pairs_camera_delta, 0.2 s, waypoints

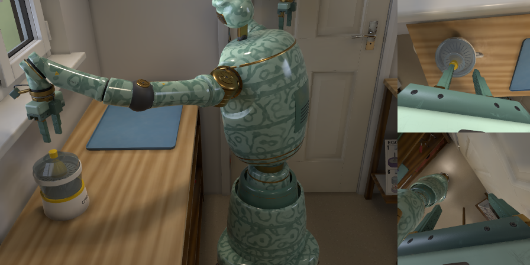R 410 -501 1961, 5 87 49, 47 -45 76, 110. L -440 5 1242, 3 87 49, 34 -47 82, 44. Base. Camera 1651, -5 -87 -49

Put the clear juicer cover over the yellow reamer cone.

R: position x=+0 y=+0 z=+1 | L: position x=+5 y=-34 z=+57 rotation rx=+0.6 ry=+0.9 rz=-1.6 | base forward=+0 left=+0 turn_left=+0.0
